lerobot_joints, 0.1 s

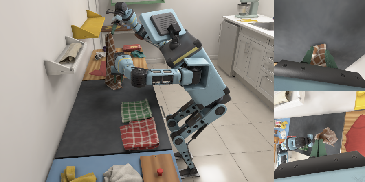R joints 145 37 -56 74 99 -105 32, 574 -223 1217, 37 43 -82, 33 -89 -32, 2. L joints 126 10 -84 83 -92 83 -12, 556 -47 889, 12 -21 -97, 99 9 10, 38. Torso joints 304. Base. Camera 481 1492 1600, -4 -88 -46, -100 6 -4
{"right_j1.pos": 144.5, "right_j2.pos": 37.0, "right_j3.pos": -55.5, "right_j4.pos": 73.9, "right_j5.pos": 99.3, "right_j6.pos": -104.5, "right_j7.pos": 31.7, "right_grip.pos": 2, "left_j1.pos": 125.8, "left_j2.pos": 9.7, "left_j3.pos": -83.6, "left_j4.pos": 82.7, "left_j5.pos": -92.0, "left_j6.pos": 83.5, "left_j7.pos": -12.0, "left_grip.pos": 34, "t1.pos": 303.8, "forward.pos": 0.0, "left.pos": 0.0, "turn_left.pos": 0.0}

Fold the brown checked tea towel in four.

{"right_j1.pos": 144.5, "right_j2.pos": 37.1, "right_j3.pos": -55.5, "right_j4.pos": 73.9, "right_j5.pos": 99.3, "right_j6.pos": -104.5, "right_j7.pos": 31.6, "right_grip.pos": 4, "left_j1.pos": 124.6, "left_j2.pos": 6.6, "left_j3.pos": -84.3, "left_j4.pos": 78.4, "left_j5.pos": -93.2, "left_j6.pos": 82.2, "left_j7.pos": -5.1, "left_grip.pos": 34, "t1.pos": 303.8, "forward.pos": 0.0, "left.pos": -0.1, "turn_left.pos": 0.0}
